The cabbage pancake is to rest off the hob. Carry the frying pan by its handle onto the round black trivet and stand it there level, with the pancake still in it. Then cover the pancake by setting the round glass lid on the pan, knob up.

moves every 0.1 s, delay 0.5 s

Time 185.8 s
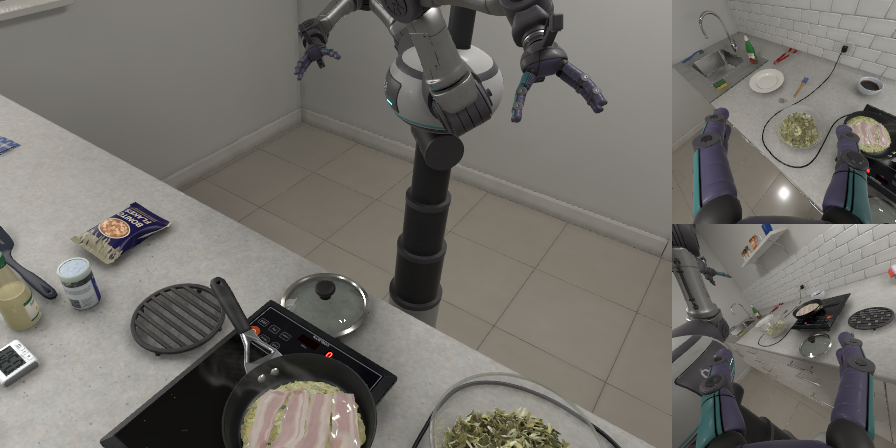C538 R489615543509507401409541494083t500450596i508549597m492549597e521594625 L567574402508550414402518501083t500550596i508451597m492451597e530559483

hold
R500502500 L500502500
R500507500e500508500 L500507500e500508500
R500514500e501515500 L500514500e500516500
R500520500e500520500 L500520500e500520500
R500525500e498522500 L500525500e500520501
R500525500e499522500 L501525500e500520501
R500521500e500521500 L501521500e500520500
R501519500e500520500 L500519500e500520500
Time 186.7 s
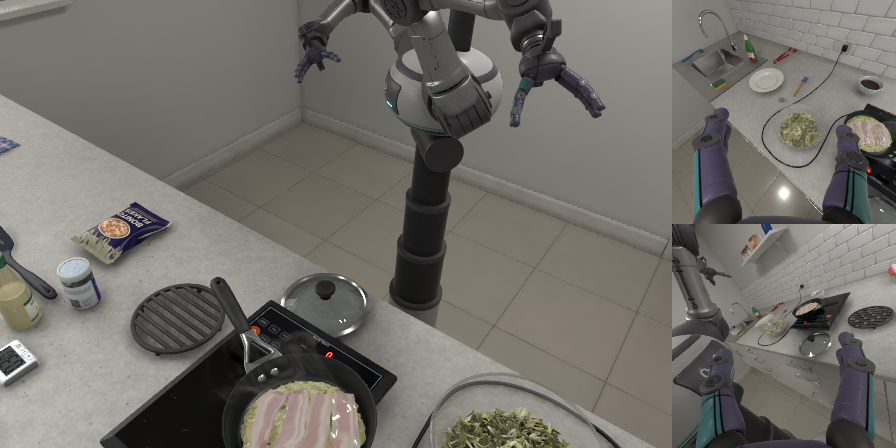C538 R489618543509507401409541494083t500450596i508549597m492549597e521596625 L567576402508550414402518501083t500550596i508451597m492451597e530560483

R501518500e500519500 L500519500e500520500
R500519500e500519500 L500520500e500520500
R500520500e500520500 L500520500e500520500
R500520500e500520500 L500519500e500520500
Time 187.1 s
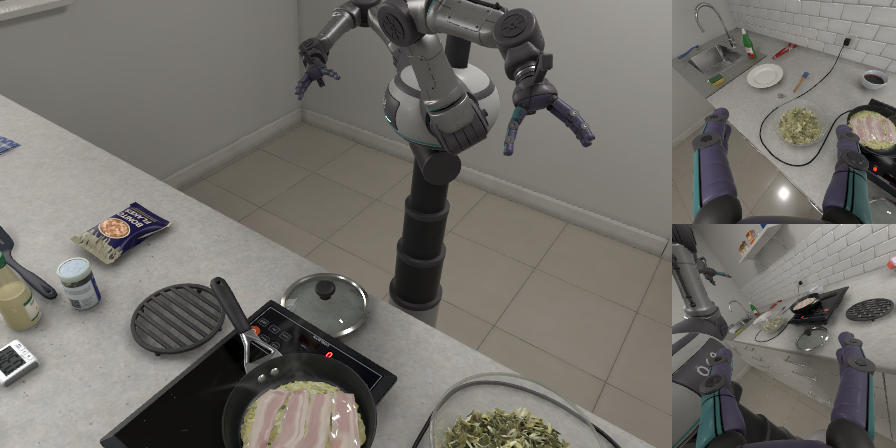C538 R489628543509507401409541494083t500450596i508549597m492549597e521605625 L567587402508550414402518501083t500550596i508451597m492451597e530569483

R500519500e500520500 L500519500e500520500
R500516500e501518500 L501516500e500520499
R500510500e502514500 L501510500e500517498
hold
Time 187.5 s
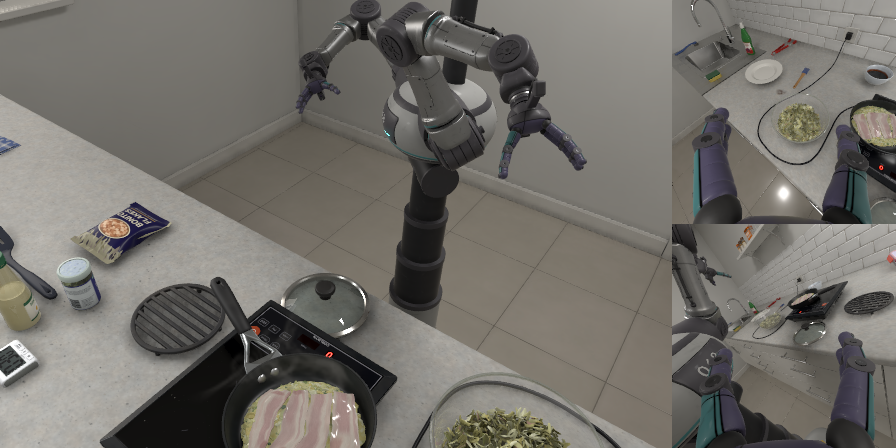C538 R489637543509507401409541494083t500450596i508549597m492549597e521614625 L567596402508550414402518501083t500550596i508451597m492451597e530578483

hold
hold
hold
hold
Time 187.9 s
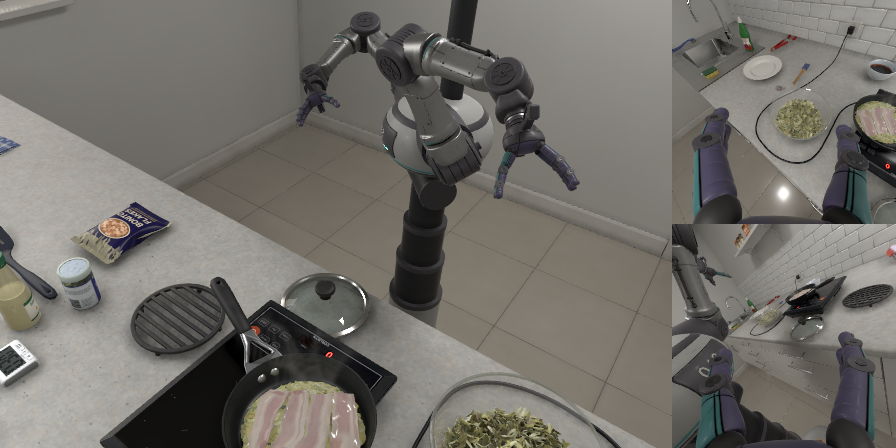C538 R489645543509507401409541494083t500450596i508549597m492549597e521623625 L567603402508550414402518501083t500550596i508451597m492451597e530587483

L499500499
L498500497
L494501494500501498500
L489502489499502496500e498501497
L483503484499502495500e497502495
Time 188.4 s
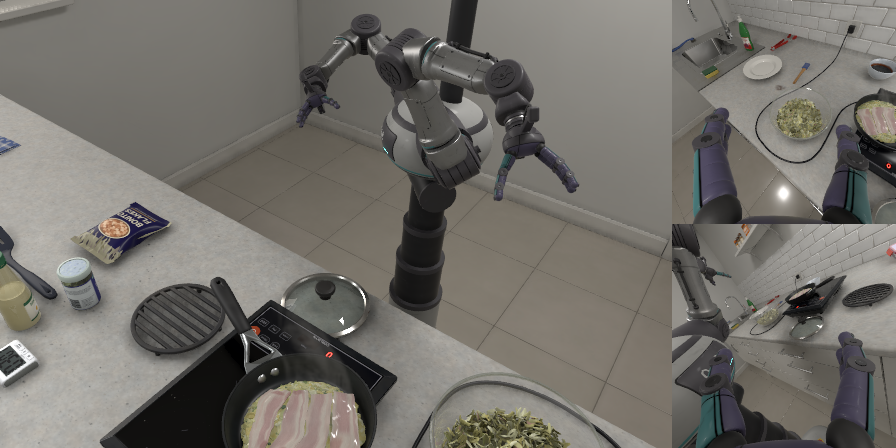C538 R489645543509507401409541494083t500450596i508549597m492549597e521624625 L567604402508550414402518501083t500550596i508451597m492451597e530589483

L477505479499503495500e495503493
L470508475498504494500e494504491
L463510473497505494500e492505490
L456514472497506494500e491507488
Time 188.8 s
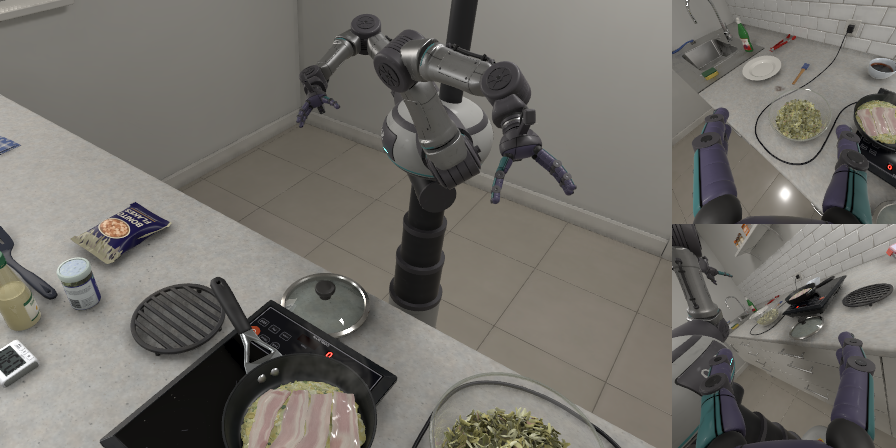C538 R489645543509507401409541494083t500450596i508549597m492549597e521624625 L565604400508549413402521502083t500550596i508451597m492451597e530589482

L449519472497507495500e491508487
L442524474496508497500e491509487
L436528479495509500500e490510487
L431532484496510503500e490511487
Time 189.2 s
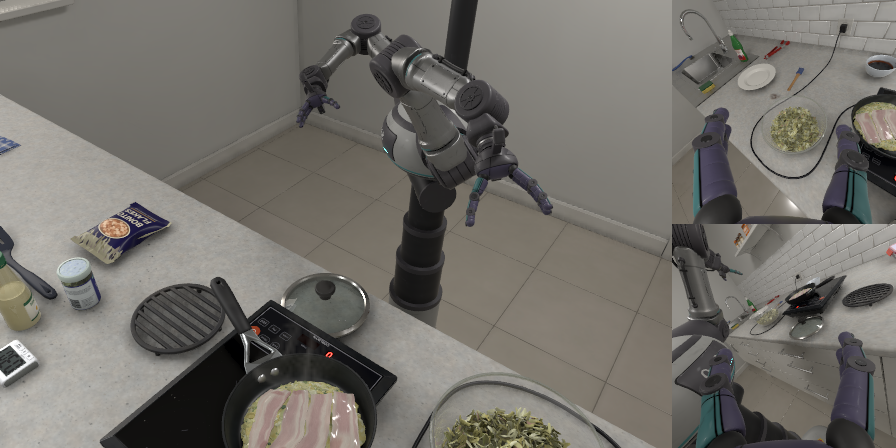C538 R489645543509507401409541494083t500450596i508549597m492549597e521624625 L554607390508546412405529506083t500550596i508451597m492451597e528591479

L428536491497510506500e491512486
L427539499497509509500e491512486
L429539507498507512500e492513487
L431538514500506515500e492514487
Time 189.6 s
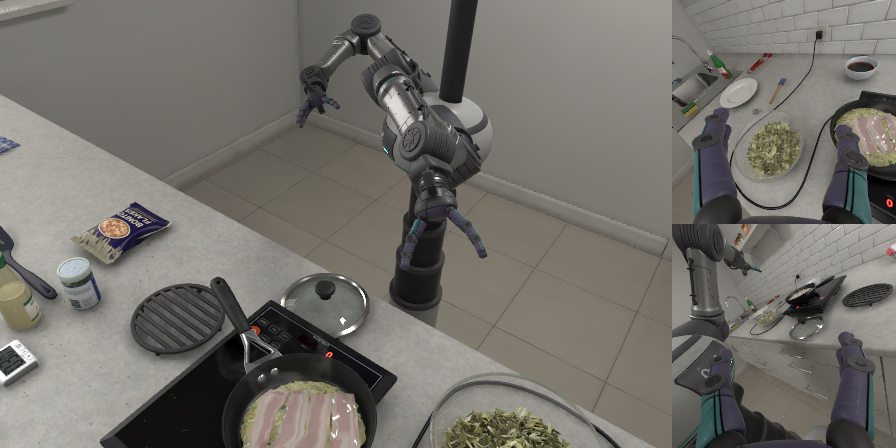C538 R489645543509507401409541494083t500450596i508549597m492549597e521624625 L529616378501541409408535515083t500550596i508451597m492451597e523594473

L436536521502504517500e493514487
L443531526504501520500e494514488
L450527529506498521500e494514489
L458523530508495521500e494514490
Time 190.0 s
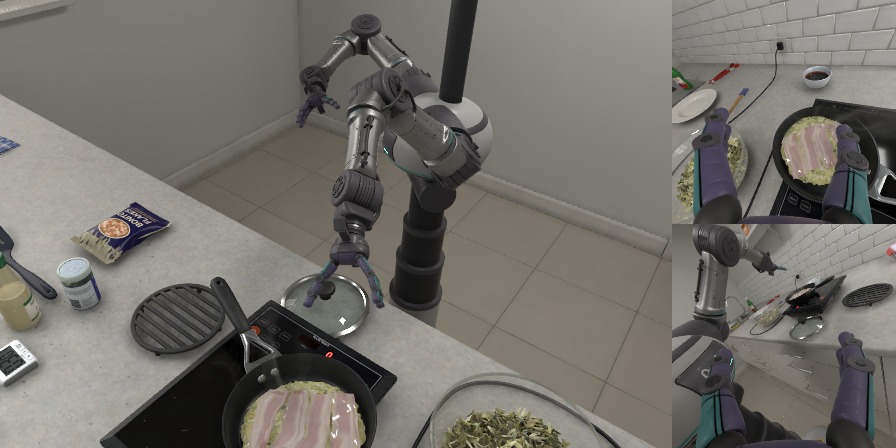C538 R489645543509507401409541494083t500450596i508549597m492549597e521624625 L497633376484536408407527526083t500550596i508451597m492451597e518600467

L466518530509492522500e495513491
L474513528511490521500e497512491
L483509524513486522500e499510491
L492506520515482522500e500509491
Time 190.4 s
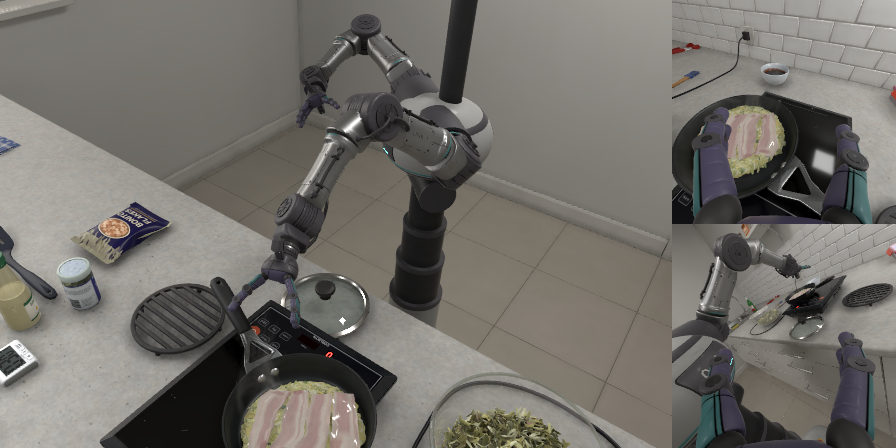C538 R489645543509507401409541494083t500450596i508549597m492549597e521625625 L470648386472533410404499529083t500550596i508451597m492451597e515607462

L497504517516480520500e501508491
L501503515516480518500e501507492
L503503513515482515500e501505493
L504502511514484511500e501505494
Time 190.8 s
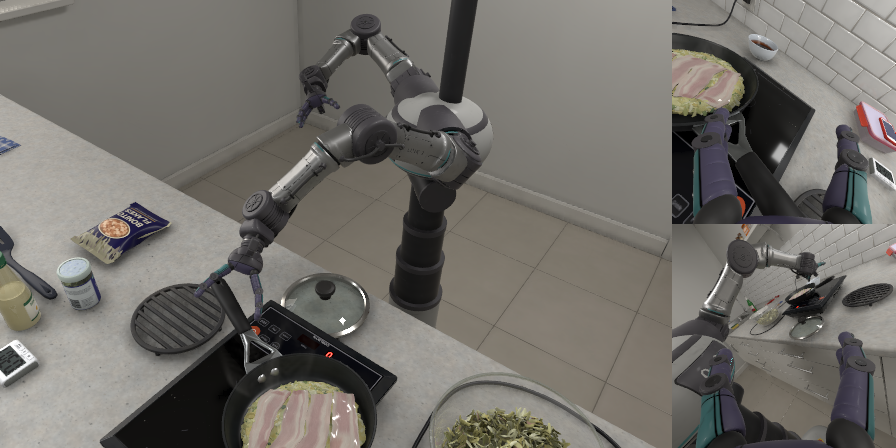C538 R489645543509507401409541494083t500450596i508549597m492549597e521624625 L456655398473538411408464513083t500550596i508451597m492451597e513613458

L505501509513486509500e501504494
L504501507510488507500e501504496
L504500505508491505500e501502497
L503500504505495503500e501500498
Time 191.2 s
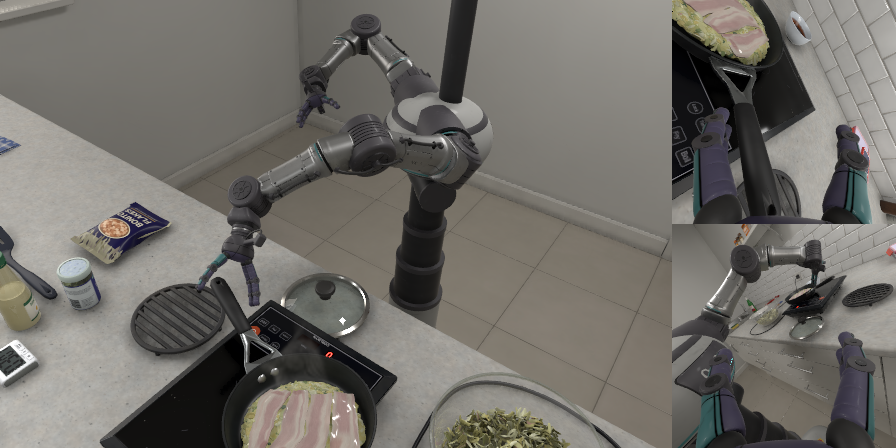C538 R489645543509507401409541494083t500450596i508549597m492549597e521624625 L456657406486553416424440475083t500550596i508451597m492451597e513616454

L501500502502498501500e500501499
L500499501501499500500
hold
hold
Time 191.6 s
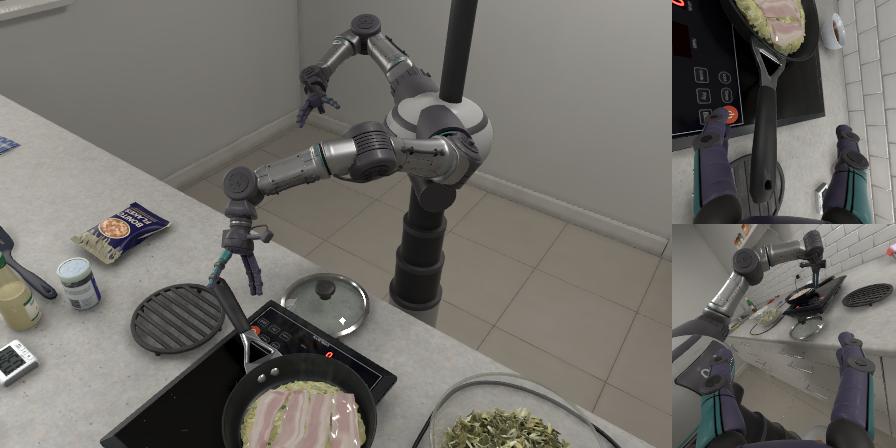C538 R489645543509507401409541494083t500450596i508549597m492549597e521624625 L458658410495566425440438450083t500550596i508451597m492451597e513618452

L501503498501501500500t500499500i500501500m500501500
L501506496504503500500t500495500i500505500m500505500
L500510494507505501500t500492500i500508500m500508500
L500513493508506501500t500490500i500510500m500510500
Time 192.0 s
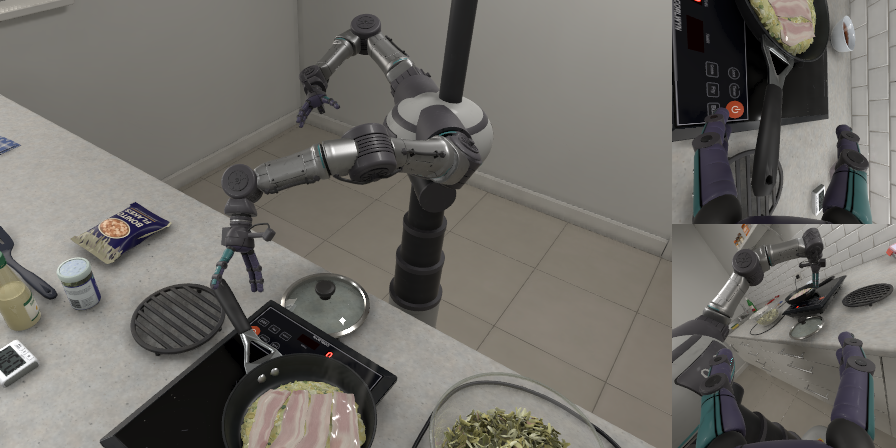C538 R489645543509507401409541494083t500450596i508549597m492549597e521624625 L458658411497568427443439445083t500550596i508451597m492451597e513618451

L500515492508506500500t500490500i500510500m500510500
L500514492508506501500t500491500i500510500m500510500
L500512492506505501500t500493500i500511500m500511500
L500511493503503500500t500495500i500511500m500511500
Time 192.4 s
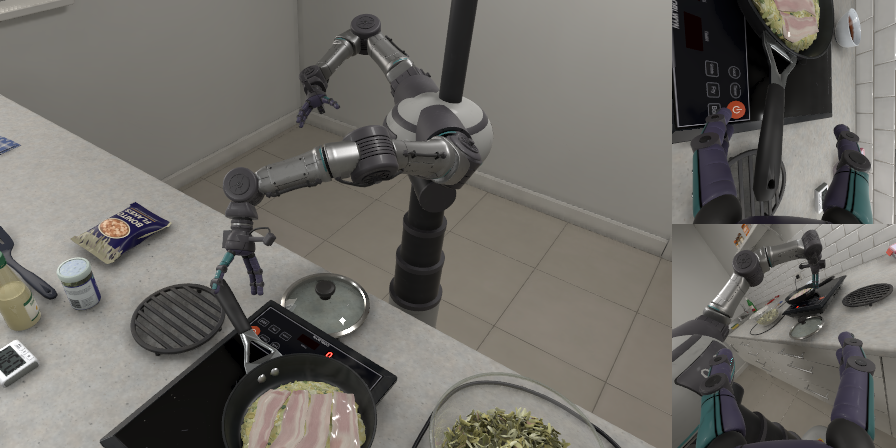C538 R489645543509507401409541494083t500450596i508549597m492549597e521624625 L458660410494571430441441445081t500547596i508454597m492454597e514619450

L499510493502501500500t500495500i500511500m500511500
L499511493t500494500i500511500m500511500
L499510493t500493500i500512500m500512500
L498510493t500492500i500511500m500511500
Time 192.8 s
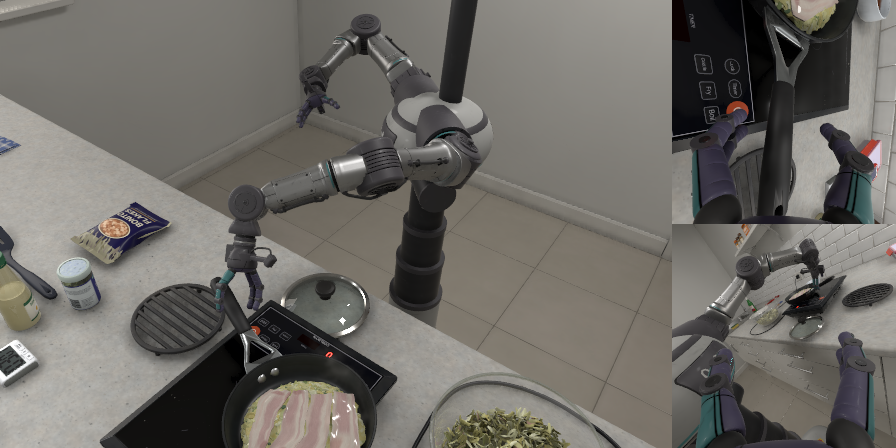C538 R489645543509507401409541494083t500450596i508549597m492549597e521624625 L458666406488579440437447443058t500535596i508466597m492466597e516622446

L498509493t500492500i500506500m500506500
L499508494t500490500i500504500m500504500
L500505497t500492500
L500501499t500492498i500507498m500507498
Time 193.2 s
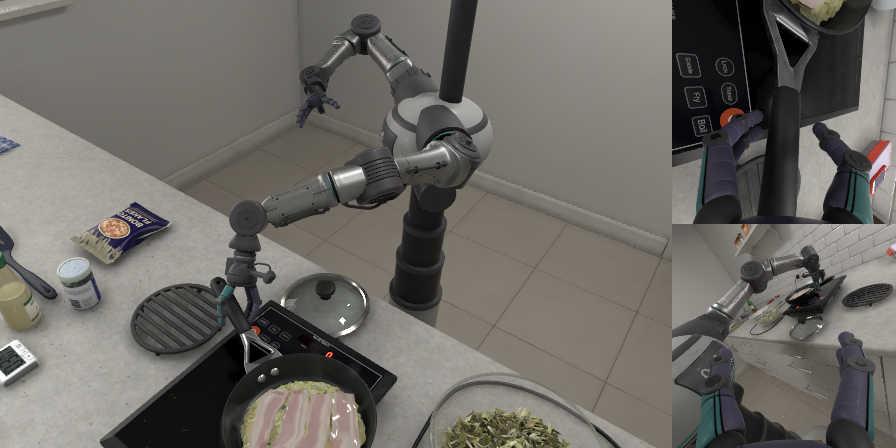C538 R489645543509507401409541494083t500450596i508549597m492549597e521624625 L457671403487581442436449443039t500529596i508479597m492479597e515626444

Lt500498500i500501500m500501500
Lt500498500
Lt500498500
Lt500498500
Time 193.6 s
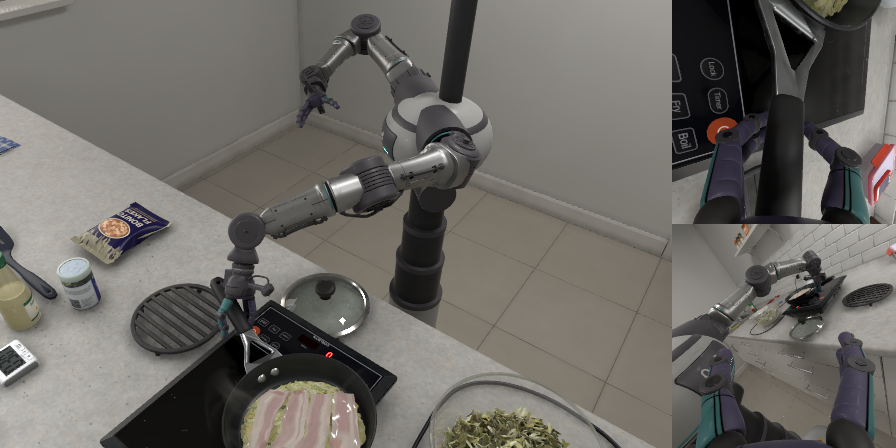C538 R489645543509507401409541494083t500450596i508549597m492549597e521624625 L457675400487581442436449443020t500519597i508487597m492487597e514631445

Li500499500m500499500
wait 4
L502500501500501498500
L504500502500502496500
L507500503500503493500
L509499505500504491500
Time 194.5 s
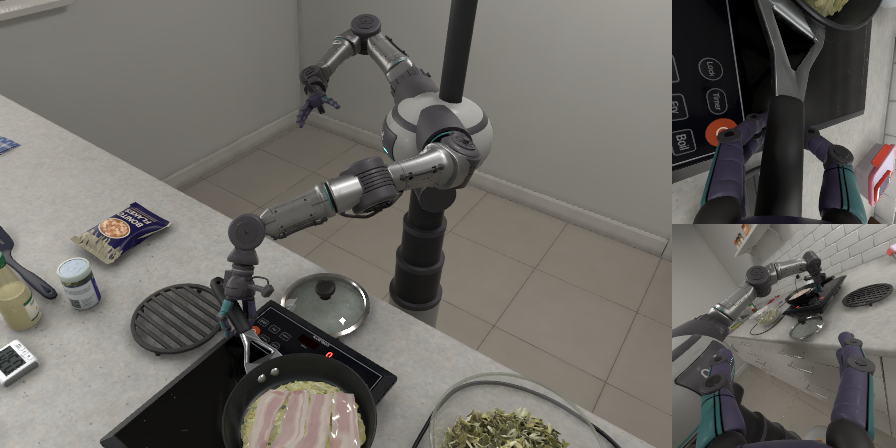C538 R489645543509507401409541494083t500450596i508549597m492549597e521624625 L457675400487581442436449443013t500513596i508488597m492488597e513631445

L511499506500506489500
L514500506499507487500
L515499507499508485500
L515499507499509485500
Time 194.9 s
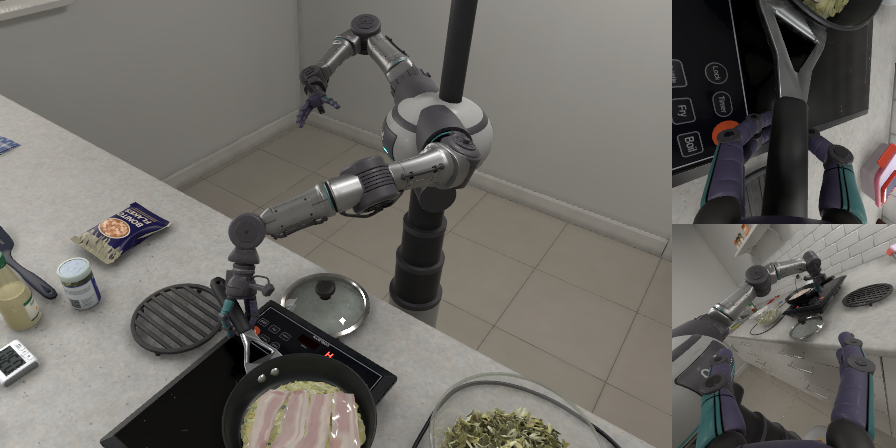C538 R489645543509507401409541494083t500450596i508549597m492549597e521624625 L458676401489581443432451445013t500513596i508488597m492488597e514631445

L515499506498509485500
L515499505498509485500
L515499504498509486500
L513499503498509487500t500499500
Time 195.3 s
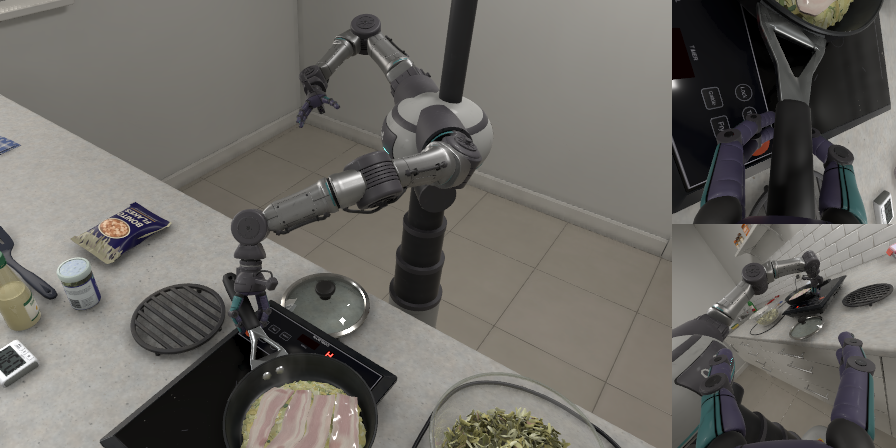C538 R489645543509507401409541494083t500450596i508549597m492549597e521624625 L463676403498582442420465452013t500513596i508488597m492488597e515627444

L511499503499508489500
L509500502499506492500
L506500501499504494500
L504499501499503496500t500498499
